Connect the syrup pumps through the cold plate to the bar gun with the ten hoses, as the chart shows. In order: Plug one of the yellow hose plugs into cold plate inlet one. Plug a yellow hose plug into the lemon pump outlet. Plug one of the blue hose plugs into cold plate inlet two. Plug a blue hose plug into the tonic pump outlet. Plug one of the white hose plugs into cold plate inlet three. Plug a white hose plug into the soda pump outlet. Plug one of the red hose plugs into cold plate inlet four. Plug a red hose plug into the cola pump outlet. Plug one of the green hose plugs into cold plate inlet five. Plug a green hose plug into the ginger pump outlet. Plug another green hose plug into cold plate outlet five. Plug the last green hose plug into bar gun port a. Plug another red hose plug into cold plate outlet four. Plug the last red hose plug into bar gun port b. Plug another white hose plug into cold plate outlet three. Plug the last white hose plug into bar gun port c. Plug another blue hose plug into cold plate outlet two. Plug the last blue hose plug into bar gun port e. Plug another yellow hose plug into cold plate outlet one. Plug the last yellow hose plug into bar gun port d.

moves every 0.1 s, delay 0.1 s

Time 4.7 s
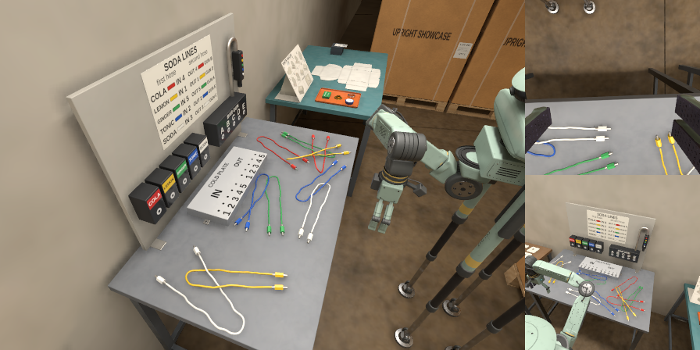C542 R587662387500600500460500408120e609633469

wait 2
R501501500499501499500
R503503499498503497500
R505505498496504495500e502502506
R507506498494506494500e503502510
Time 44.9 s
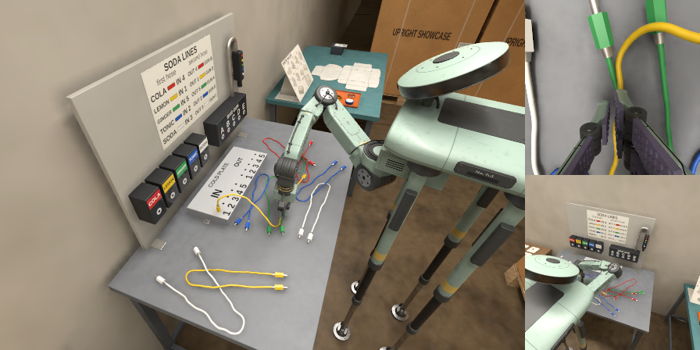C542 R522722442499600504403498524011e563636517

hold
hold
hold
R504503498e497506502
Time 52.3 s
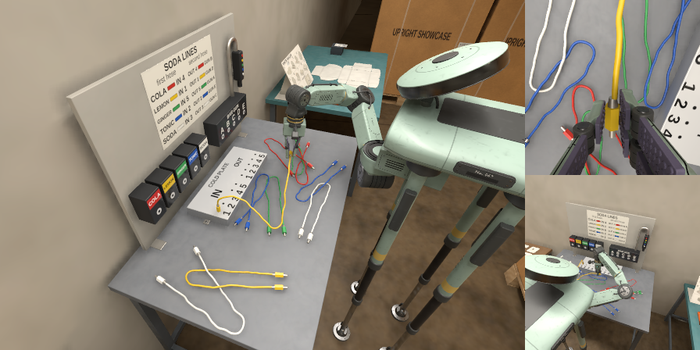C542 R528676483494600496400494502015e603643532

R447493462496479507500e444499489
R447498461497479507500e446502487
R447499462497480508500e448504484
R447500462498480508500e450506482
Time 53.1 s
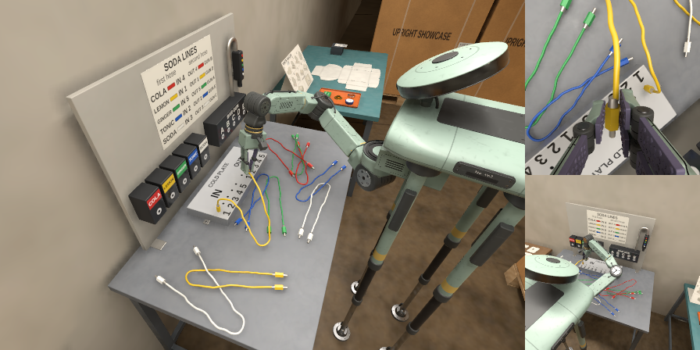C542 R482671449483597481421475445015e553645515

R446500461499481511500e460508468
R446500461499480511500e463507466
R446501462500480511500
R444504465500481511500
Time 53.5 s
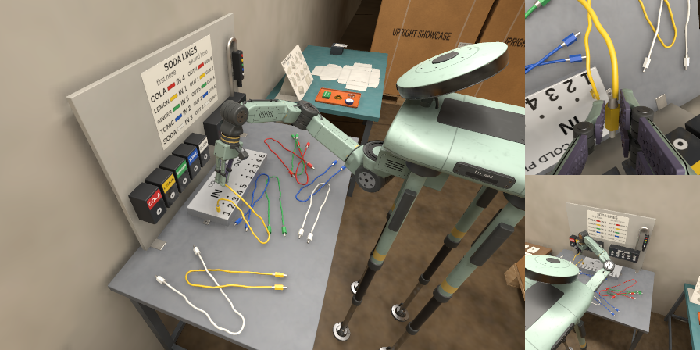C542 R462671435477594475440466427015e541647504

R445508471500483511500
R451513483500488509500
R460516494500493506500e485507477
R472514501e492504486
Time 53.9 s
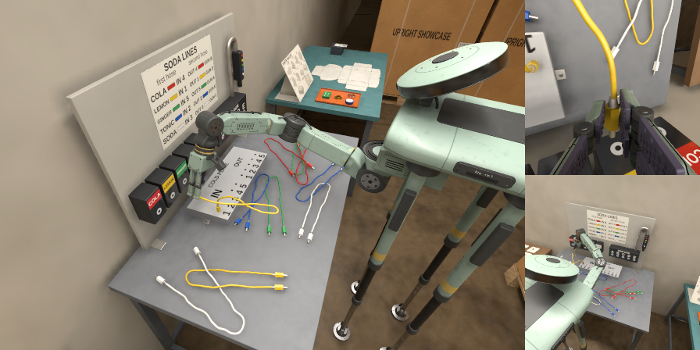C542 R441674423472591469464460416015e528652488

R484509504e494504492
R493505503
hold
hold
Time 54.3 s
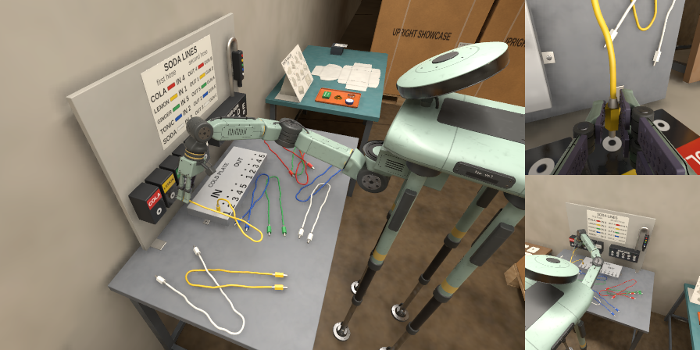C542 R433679424471590468467459415015e525654484

hold
hold
hold
hold
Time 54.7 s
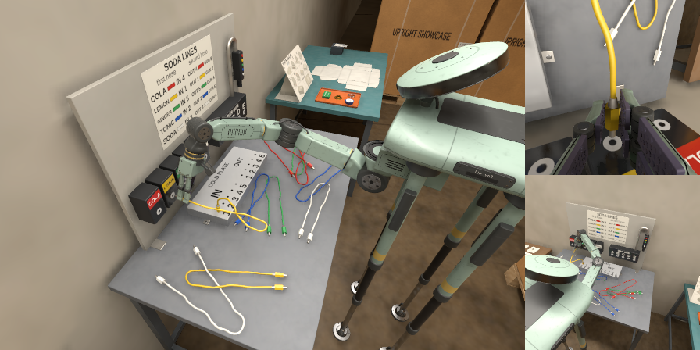C542 R432679424471590468467459415015e526654484

hold
hold
hold
hold
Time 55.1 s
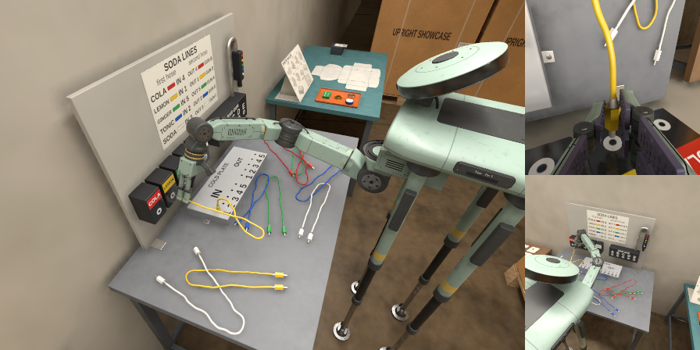C542 R432679424471590468467459415015e526654484

hold
hold
hold
R497499501500498498500
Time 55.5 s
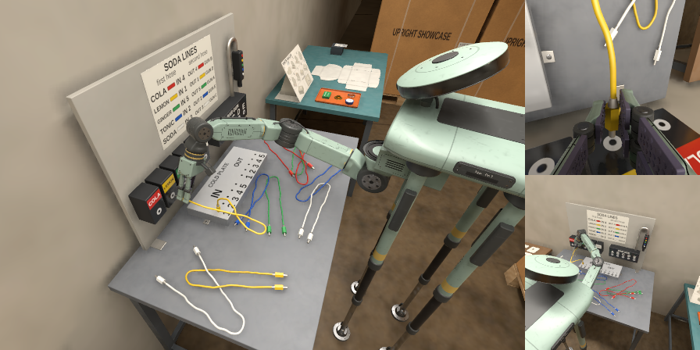C542 R432679424471590468467459415015e526654484

R495498502499496496500
R494499502499496497500
R495500502
R495500502500500500500
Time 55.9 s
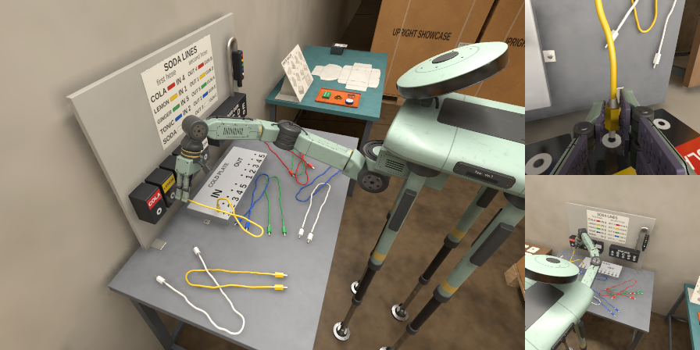C542 R430678425476591466470459414015e523654479

R495500502
R494500502
R494500502
R492500503500501501500
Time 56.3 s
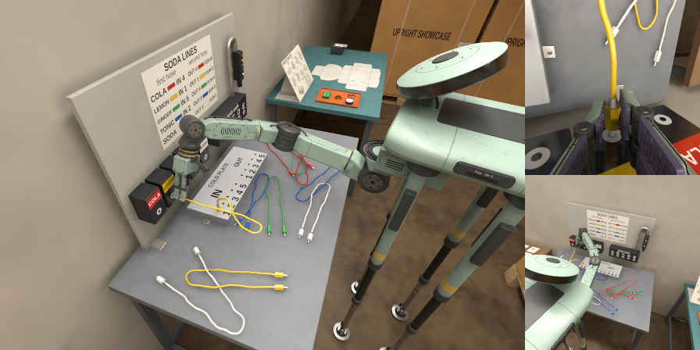C542 R429678425476591466469460414015e523653477

R490500504501501502500
R490501503501501503500
R489501504501502504500
R489501504
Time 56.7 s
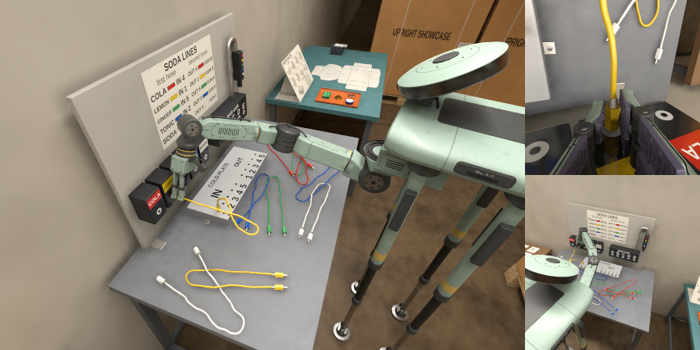C542 R427678426476591467469460414015e522653474

R492501503500501503500
R497500501500500501500
R500500500499499499500
R501500500
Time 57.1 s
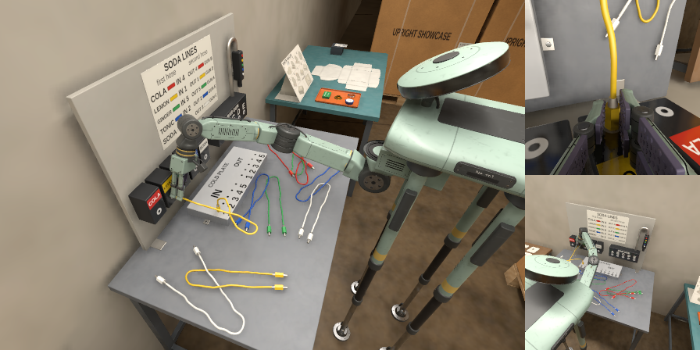C542 R426678426475591467469460414015e522653474

hold
hold
R501500499500500499513
hold
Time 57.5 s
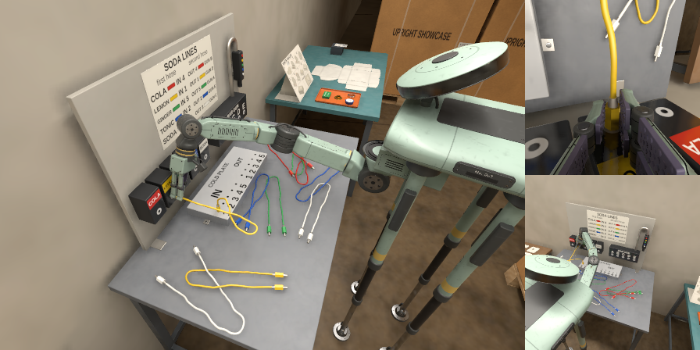C542 R426678426475591466469459414015e522653474

hold
hold
R500499501
R501495502
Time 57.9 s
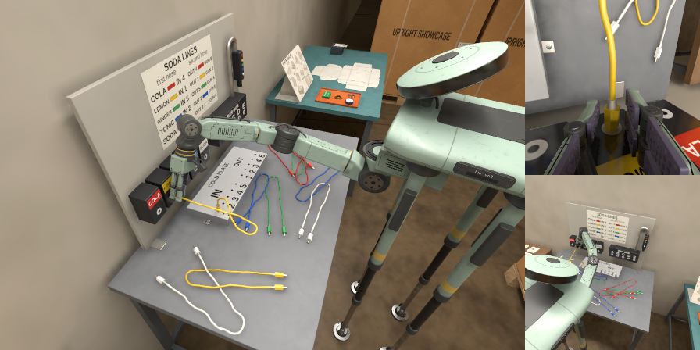C542 R427678426476591466469460414028e522653474

R503490504500500500504
R507482506
R513476507
R521477503e511488519
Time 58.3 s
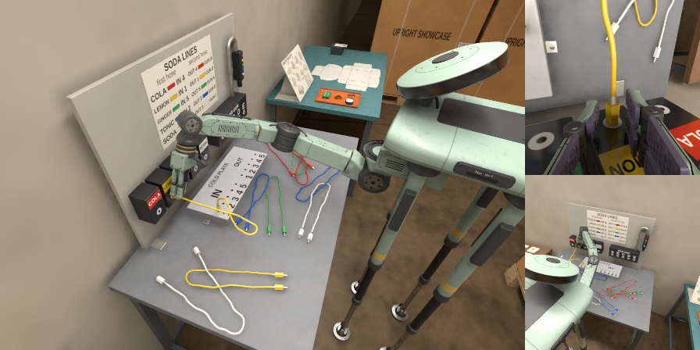C542 R428674428476591466469460414031e523651475

R526484498e513492524
R522492496e511495520
R514498495e507500512
R507501497
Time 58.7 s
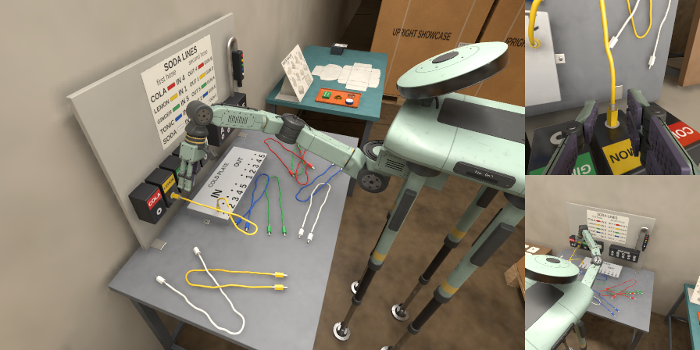C542 R438667428475591466469460414032e528648484

hold
hold
hold
R500500499
B499502500
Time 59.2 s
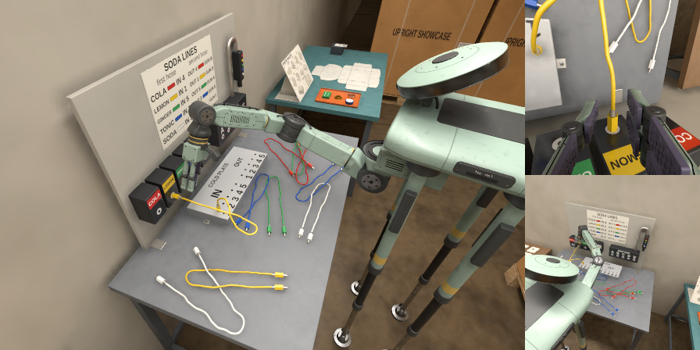C542 R439667427476591466469460414032e528648484

B497507500
B495513500
B494518500
B493523500
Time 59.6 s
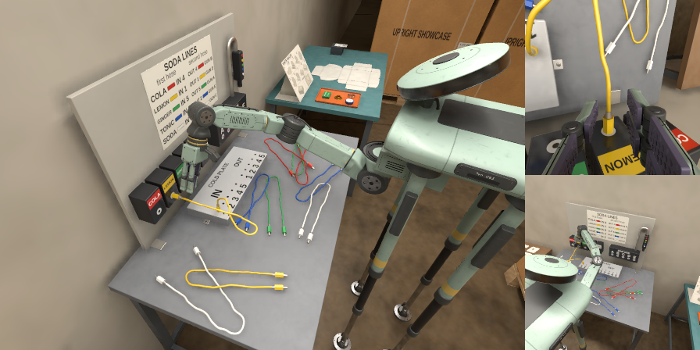C542 R438667423476591466469460414032e527648480

B491527500
B489531500
B488535500
B487538500
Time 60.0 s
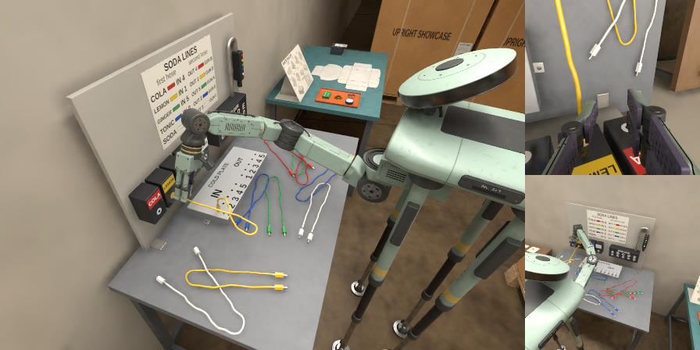C542 R435667411476591466469460414032e523648466

B486540500
B486542500
B485544500
B485545500
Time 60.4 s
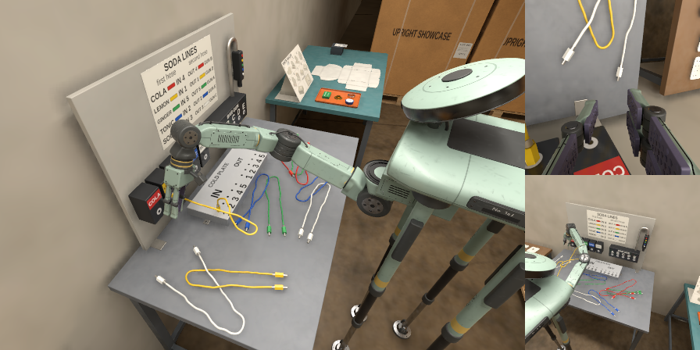C542 R431667396476591466469460414032e520648453

B485544500
B485544500
B486542500
B486541500
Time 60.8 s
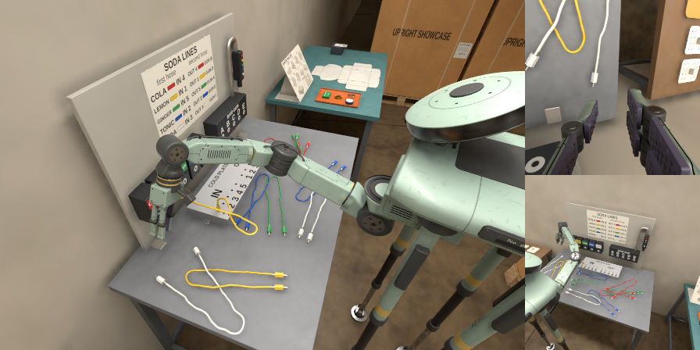C542 R426667377476591466469460414032e515648434

B487538500
B488534500
B490531500
B491527500
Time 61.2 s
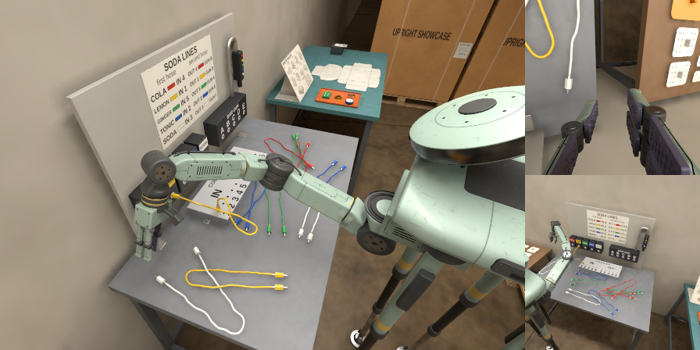C542 R422667360476591466469460414032e511648417

B493522500
B494517500
B496512500
B497507500
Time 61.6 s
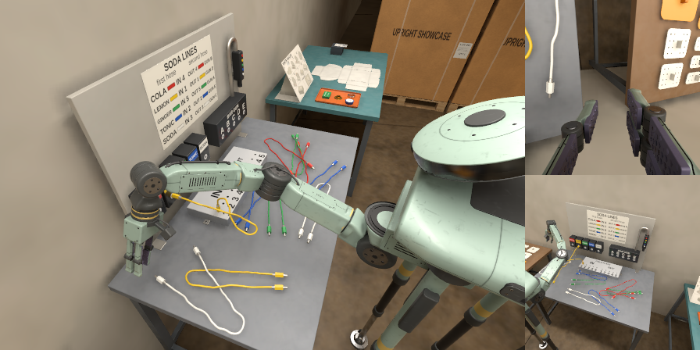C542 R419667350476591466469460414032e508648407

hold
hold
hold
hold
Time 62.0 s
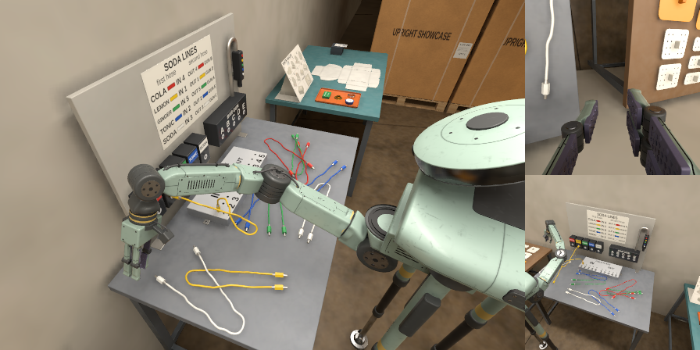C542 R419667348476591466469460414032e508648406

hold
hold
hold
R503500504501498500500
R507501510502496501500
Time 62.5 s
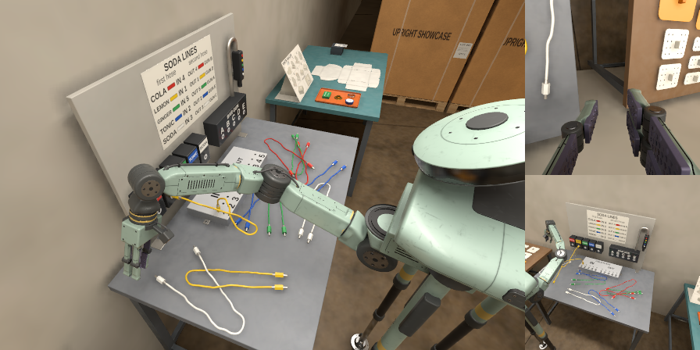C542 R419667348476591466469460414032e508648406

R514503521503493502500
R520505531504490503500
R525506540505486503500e521505536
R530507547507483503500e526506539
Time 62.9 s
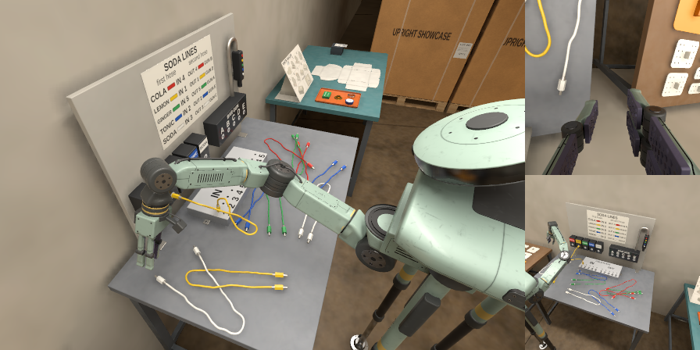C542 R426669358477592468481464409032e512650414

R533508550507482503500e527509538
R533509550507482503500e529510536
R533509551507481503500e531510534
R534509552507481502500e532509531
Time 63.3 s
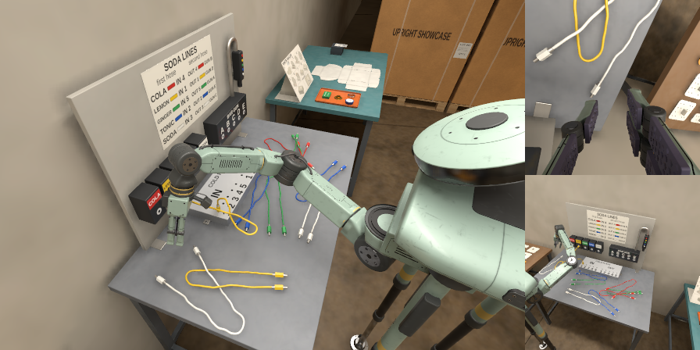C542 R441672382479594472511474404032e527654434

R533508551507481502500e532510528
R533508550507481502500e532510525
R533508550507481502500e536501523
R534509551507481501500e539497521
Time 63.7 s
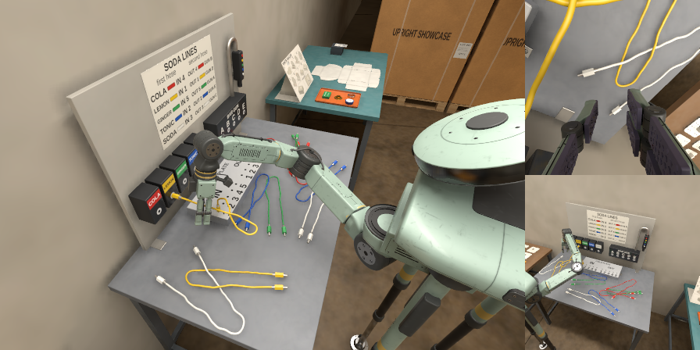C542 R455676403482596477538485409032e542658445

R533509550506481501500e541491518
R533513551506481501524e543496517
R531519548506481501500e537508515
R528527543506481501500e534509512
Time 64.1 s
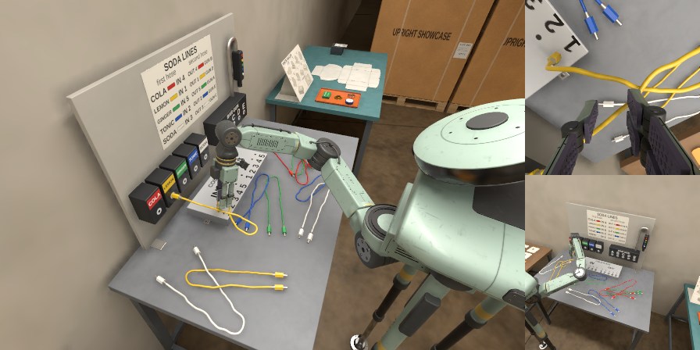C542 R467680422485597480559493420033e555656451

R523538535506481501500e531510510
R518546527505482501500e526517509
R511545516503486500500e514520506
R506539509502492500500
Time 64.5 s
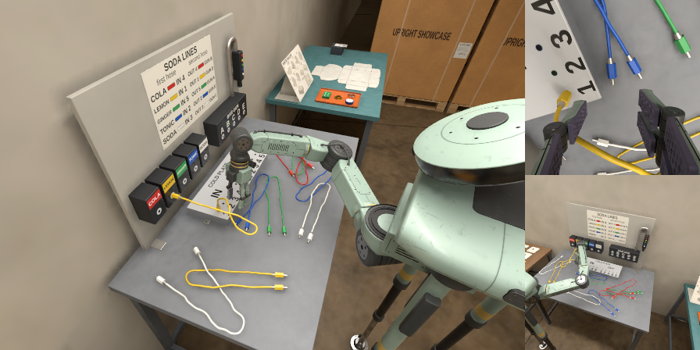C542 R476697435488598484578499438056e568662456

R502527503502497500500
R501516501501499500500
R500507500
hold
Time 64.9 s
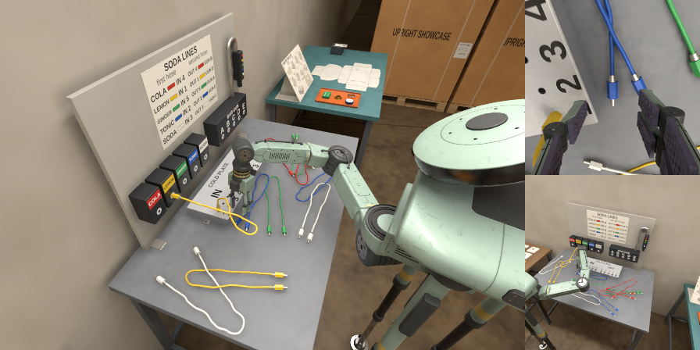C542 R477707437489598485581500442056e571668457

hold
hold
R499500502496499503476
R498500504493497505500
R499500504494498504500
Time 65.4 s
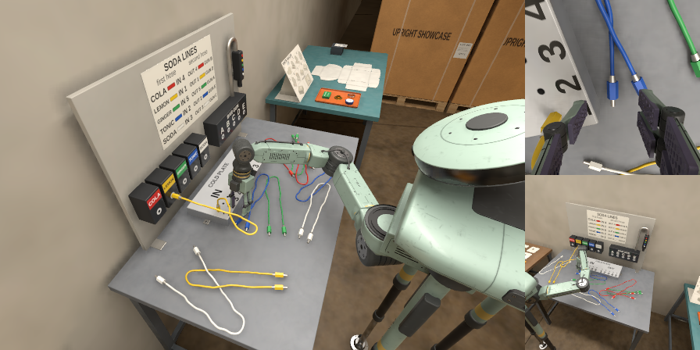C542 R477707437488598483582500442056e571670458

hold
hold
hold
hold
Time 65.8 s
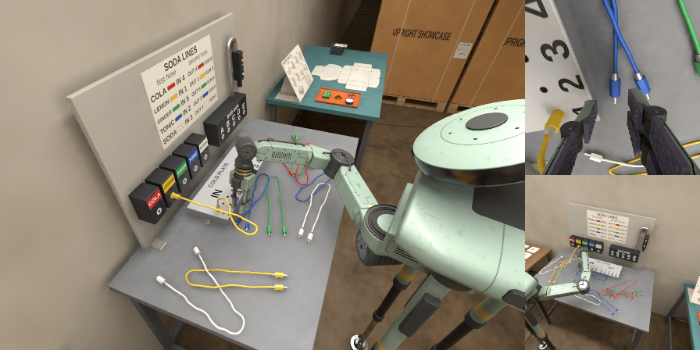C542 R477707438485596478583500444032e573673458

hold
R500504500
R500508500
R500514500
R500518500e503507501
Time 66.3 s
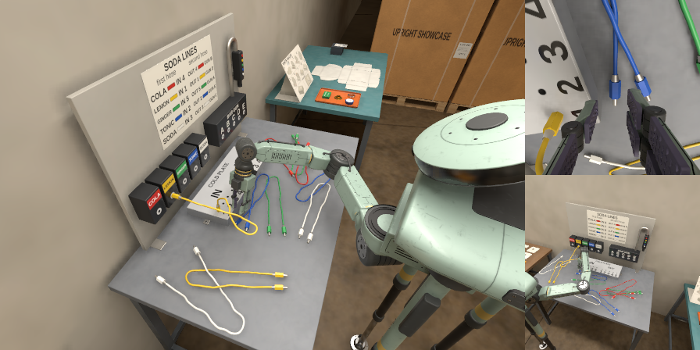C542 R477709438485596478583500444032e573674458

R500519500e503507500
R500519500e502510500
R500517500e501508500
R500515500e501507500
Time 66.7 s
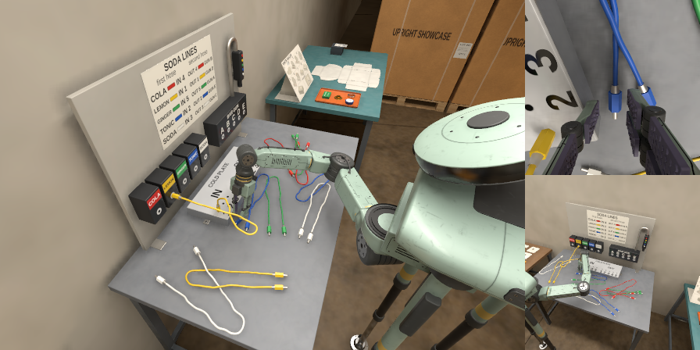C542 R477716438485596478583500444032e574678458

R500512500e502506500
R499512500e502505500
R499510500
R499508500
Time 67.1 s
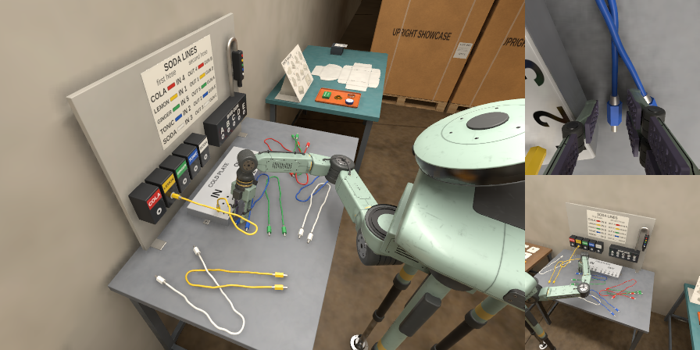C542 R477722437485596478583500444031e575680458

R500505500
R501504499500499500469
hold
hold
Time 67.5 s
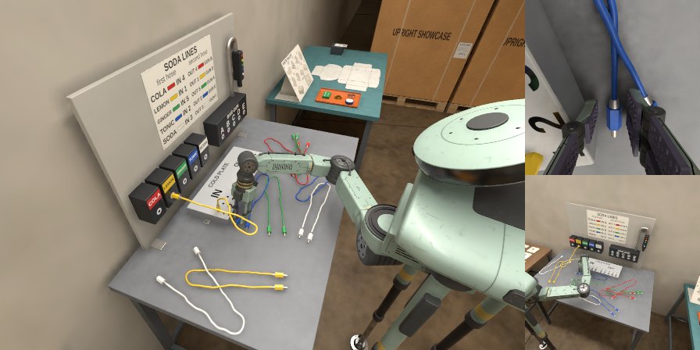C542 R477723437484596478583501444031e575681458

hold
R499502500
hold
hold
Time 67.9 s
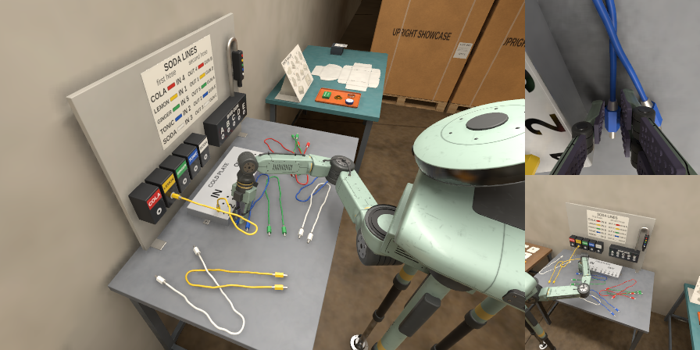C542 R478723437485596478583500444017e575681458

hold
hold
hold
hold
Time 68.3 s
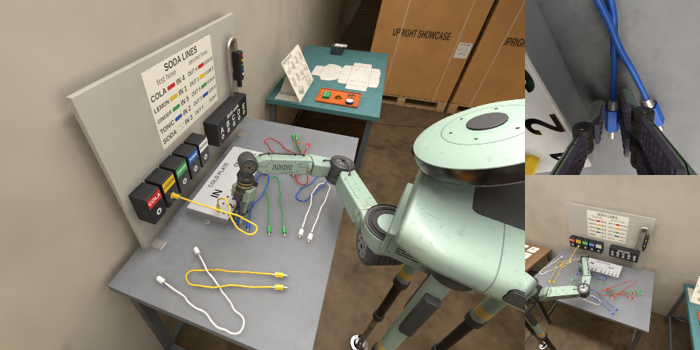C542 R478723437485596478583500444016e575681458

hold
hold
hold
hold
